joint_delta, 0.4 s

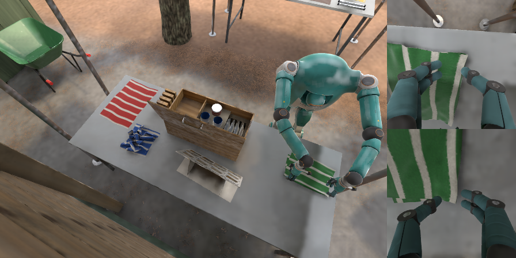R joints 99 23 -70 43 81 -83 49, 635 -55 57, 1 0 -100, 99 -15 1, 36, tips 0 -28 145, 12 26 146, -12 26 147. L joints 94 33 -64 39 -101 84 16, 666 186 55, 1 0 -100, 99 -15 1, 36, tips 0 27 145, 12 -26 146, -12 -26 146. Torso joints 425. Base. Camera 1183 -512 1382, -46 -17 -87, -29 96 -3

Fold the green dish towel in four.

R505509504516501490508500t500500500i500501500m500500500 L503515502529502511515501t500500500i500499500m500499500
